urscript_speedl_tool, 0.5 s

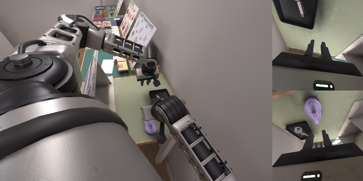R 65 426 275, -11 85 52, -98 0 -21, 30. L 51 455 489, -5 95 29, -98 1 -20, 24. Base. Head 53 47. Camera 542, 0 73 69, 100 0 0

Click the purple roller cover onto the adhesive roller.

speedl(in_tool([-0.026, 0.000, -0.029, 0.00, 0.00, 0.00]), a=5) # right
rq_move(186) # right
speedl(in_tool([0.000, 0.000, 0.000, 0.00, 0.00, 0.00]), a=5) # left
rq_move(200) # left
set_base([0.000, 0.000, 0.000])
set_head([0.00, 0.00])
